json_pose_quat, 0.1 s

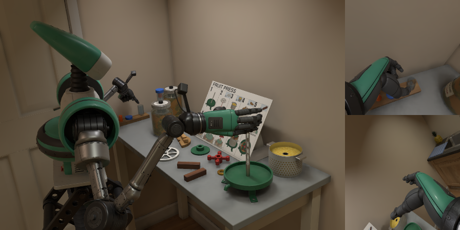R 468 -426 412, 80 58 -15, 59 -81 7, 96, tips 15 -12 123, 21 106 124, 4 106 125, -13 107 122, -28 104 102. L 346 689 121, 55 16 -82, 26 -97 -1, 33, tips 15 -14 124, 15 -80 126, 6 -44 74, -10 -40 66, -21 -39 60. Base. Camera 1 -1362 820, 25 90 -36, 95 -30 -8
{"right": {"position": [0.468, -0.426, 0.412], "rotation": [0.179, -0.714, -0.256, -0.627], "gripper": 0.096, "thumb": [0.015, -0.012, 0.123], "index": [0.021, 0.106, 0.124], "middle": [0.004, 0.106, 0.125], "ring": [-0.013, 0.107, 0.122], "little": [-0.028, 0.104, 0.102]}, "left": {"position": [0.346, 0.689, 0.121], "rotation": [0.044, -0.947, -0.122, -0.295], "gripper": 0.033, "thumb": [0.015, -0.014, 0.124], "index": [0.015, -0.080, 0.126], "middle": [0.006, -0.044, 0.074], "ring": [-0.010, -0.040, 0.066], "little": [-0.021, -0.039, 0.060]}, "base": [0.000, 0.000, 0.000]}

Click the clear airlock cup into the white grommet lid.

{"right": {"position": [0.468, -0.426, 0.411]}, "left": {"position": [0.348, 0.689, 0.117], "gripper": 0.032, "ring": [-0.010, -0.040, 0.067]}}
